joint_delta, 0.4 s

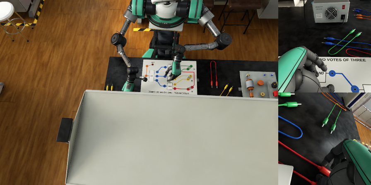R joints 72 27 -51 77 28 -80 51, 694 -178 14, 0 0 -100, 96 -27 0, 9, tips 15 29 124, 15 63 125, 6 44 75, -10 41 66, -21 39 60. L joints 78 49 -65 123 38 -77 105, 558 72 103, 23 -49 -84, -90 -43 0, 19, tips 15 -23 124, 15 -70 125, 6 -43 75, -10 -40 66, -22 -39 60. Torso joints 164. Base. Camera 1227 92 1396, -37 -14 -92, -17 98 -8

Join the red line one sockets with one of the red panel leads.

R499498498493502502498491t501509498i501493498m500500498r500500498l500500498 L501499500497501500499500t500500500i500500500m500500500r500500500l500500500 B500500500
